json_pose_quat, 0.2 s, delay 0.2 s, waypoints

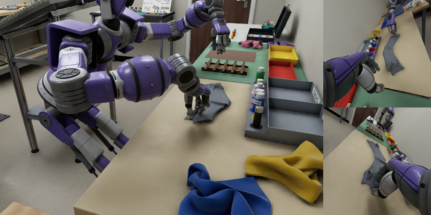R 509 -164 37, 2 6 -100, 34 94 6, 26, tips 16 26 125, 24 68 125, 7 68 125, -10 40 66. L 505 278 152, 0 0 -100, -57 82 0, 42, tips 15 -18 124, 24 -75 125, 6 -76 125, -10 -40 66. Base. Camera 665 -950 455, -30 84 -45, 94 33 0
{"right": {"position": [0.509, -0.164, 0.037], "rotation": [0.007, 0.171, 0.985, 0.029], "gripper": 0.026, "thumb": [0.016, 0.026, 0.125], "index": [0.024, 0.068, 0.125], "middle": [0.007, 0.068, 0.125], "ring": [-0.010, 0.040, 0.066]}, "left": {"position": [0.505, 0.278, 0.152], "rotation": [0.000, -0.300, 0.954, 0.002], "gripper": 0.042, "thumb": [0.015, -0.018, 0.124], "index": [0.024, -0.075, 0.125], "middle": [0.006, -0.076, 0.125], "ring": [-0.010, -0.040, 0.066]}, "base": [0.000, 0.000, 0.000]}

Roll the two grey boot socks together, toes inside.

{"right": {"position": [0.510, -0.163, 0.036], "rotation": [0.005, 0.171, 0.985, 0.025], "gripper": 0.027, "thumb": [0.015, 0.027, 0.125], "index": [0.024, 0.068, 0.126]}, "left": {"position": [0.505, 0.278, 0.153], "rotation": [0.000, -0.297, 0.955, 0.004], "ring": [-0.010, -0.041, 0.066]}}
